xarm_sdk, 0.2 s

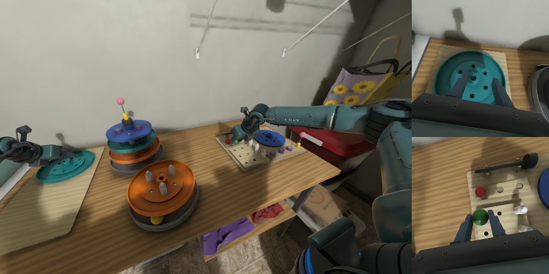R 579 -379 85, 50 3 -86, 5 -100 -1, 34. L 758 372 79, 70 -10 -71, -14 -99 0, 52. Base. Camera 112 -33 463, 78 -31 -54, -37 -93 0
right.set_servo_cartesian([578.7, -378.8, 85.0, -179.5, -30.4, 2.4])
right.set_gripper_position(266)
left.set_servo_cartesian([757.7, 371.8, 79.2, 180.0, -45.0, -8.3])
left.set_gripper_position(402)
base.move(0.0, 0.0, 0.0)

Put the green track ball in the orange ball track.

right.set_servo_cartesian([549.4, -330.1, 90.1, -179.4, -30.2, 3.4])
right.set_gripper_position(237)
left.set_servo_cartesian([757.7, 372.0, 79.1, 180.0, -45.0, -8.3])
